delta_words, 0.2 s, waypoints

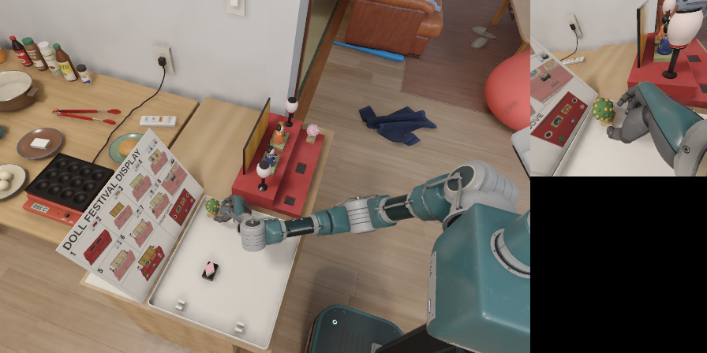R -98 949 550, -67 70 23, 32 0 95, 30, tips 15 15 124, 15 78 125, 6 43 74, -10 40 66, -21 39 59. Base. Camera 1004, 4 81 59, 100 -5 0

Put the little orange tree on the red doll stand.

R left 4 down 5 away 2 tipaway 0 close 2t500502500i500498500m500500500r500500500l500500499
